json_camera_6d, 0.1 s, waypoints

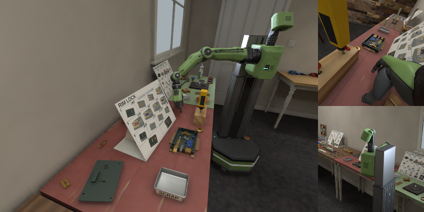R 163 12 1067, 29 80 53, -25 59 -77, 48, tips 15 4 124, 15 90 125, 6 44 74, -10 41 65. Base. Camera 550, 3 -89 -45
{"arm": {"position": [0.163, 0.012, 1.067], "rotation": [0.924, -0.095, -0.370, -0.246, 0.594, -0.766], "gripper": 0.048, "thumb": [0.015, 0.004, 0.124], "index": [0.015, 0.090, 0.125], "middle": [0.006, 0.044, 0.074], "ring": [-0.010, 0.041, 0.065]}, "base": [0.000, 0.000, 0.000]}

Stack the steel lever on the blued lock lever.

{"arm": {"position": [0.110, -0.003, 1.111], "rotation": [0.862, 0.051, -0.505, -0.443, 0.561, -0.699], "gripper": 0.048, "thumb": [0.015, 0.004, 0.124], "index": [0.015, 0.090, 0.125], "middle": [0.006, 0.044, 0.074], "ring": [-0.010, 0.041, 0.065]}, "base": [0.000, 0.000, 0.000]}
